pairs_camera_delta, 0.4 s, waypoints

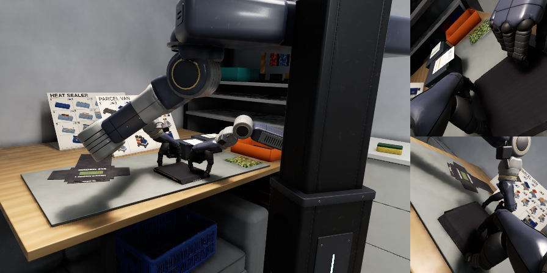R -30 124 1029, -25 93 27, -88 -34 32, 30, tips 19 10 125, 16 66 124, 7 43 68, -10 41 60, -21 40 55. L -141 110 1119, -6 98 19, -74 9 -67, 44, tips 12 -6 125, 12 -87 125, 6 -44 72, -10 -41 64, -21 -39 58. Base. Camera 363, 4 -98 -20

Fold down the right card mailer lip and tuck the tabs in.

R: position x=-2 y=-2 z=+4 rotation rx=+1.7 ry=-0.4 rz=+2.2 grip=-6 thumb thumb_x=-5 thumb_y=+10 thumb_z=-1 index index_x=-1 index_y=+11 index_z=+1 middle middle_x=+0 middle_y=+0 middle_z=+6 ring ring_x=+0 ring_y=-2 ring_z=+4 little little_x=+0 little_y=-1 little_z=+3 | L: position x=+4 y=+2 z=-2 rotation rx=-0.3 ry=+0.7 rz=-0.1 grip=+5 thumb thumb_x=+3 thumb_y=+3 thumb_z=+0 index index_x=+3 index_y=-3 index_z=+0 middle middle_x=+0 middle_y=+0 middle_z=+0 ring ring_x=+0 ring_y=+0 ring_z=+0 little little_x=+0 little_y=+0 little_z=+0 | base forward=+0 left=+0 turn_left=+0.0
